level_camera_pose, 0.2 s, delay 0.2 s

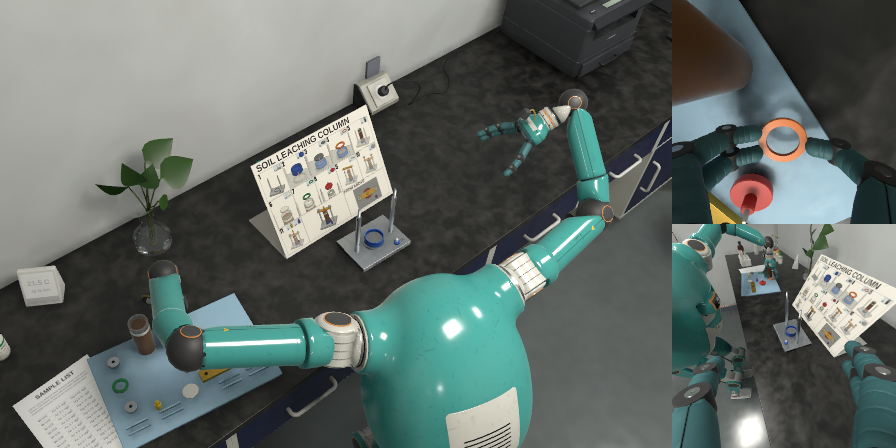R 458 1322 1393, -80 55 -25, -32 -4 95, 126, tips 0 -75 146, 12 74 147, -12 74 147. L -384 1621 1021, 0 100 0, 13 0 99, 40, tips 0 29 130, 12 -29 130, -12 -28 131. Base. Camera 2467, 2 76 65, 100 -2 0
R615830598420555475468496595126t500500500i500500500m500500500 L404905505500600500513500599040t500500500i500500500m500500500 B500500500

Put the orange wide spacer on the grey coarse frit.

L405904506500600500513500599026t500497499i500503499m500503499
